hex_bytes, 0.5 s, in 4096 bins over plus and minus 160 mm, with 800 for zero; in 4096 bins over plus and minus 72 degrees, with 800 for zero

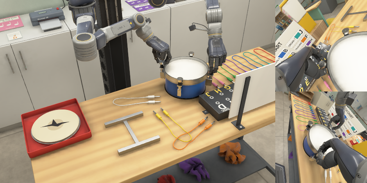R 74 733 1214, 0 100 0, 95 0 -31, 19, tips 16 31 124, 24 65 125, 6 66 125, -10 42 56, -22 42 51. L 304 732 1128, 0 100 0, 0 0 100, 30, tips 15 -24 124, 24 -69 125, 7 -70 125, -10 -40 66, -21 -39 59. Base. Camera 866, -4 60 80, 100 6 0

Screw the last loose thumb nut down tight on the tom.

8088147FF8027FFE3AF4C7F97DF80C80E80F8057FD81B80C8008008008008008007FC7FA8017FD7FD473B00800800800800800800800800800800800800800800800800800800
